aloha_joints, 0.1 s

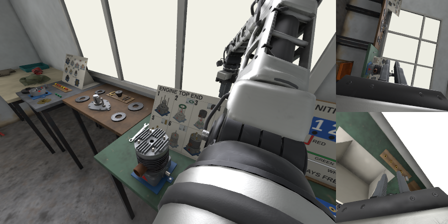R joints 3 128 -73 68 -19 63 -40, 130 -722 232, 0 0 -100, -51 -86 0, 26. L joints 14 46 -2 84 -47 72 9, 480 269 219, 36 -93 0, 0 0 100, 13. Torso joints 485. Base. Head -60 34. Camera 84 -77 526, 41 -72 -57, -87 -50 0
[0.248, 0.801, -0.037, 1.467, -0.828, 1.261, 0.153, 0.11, 0.056, 2.228, -1.272, 1.183, -0.324, 1.096, -0.699, 0.24, 0.485, 0.000, 0.000, 0.000, -1.051, 0.601]

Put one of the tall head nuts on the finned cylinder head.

[0.248, 0.801, -0.037, 1.467, -0.828, 1.261, 0.153, 0.11, 0.066, 2.227, -1.271, 1.193, -0.338, 1.090, -0.724, 0.24, 0.485, 0.000, 0.000, 0.000, -1.049, 0.601]
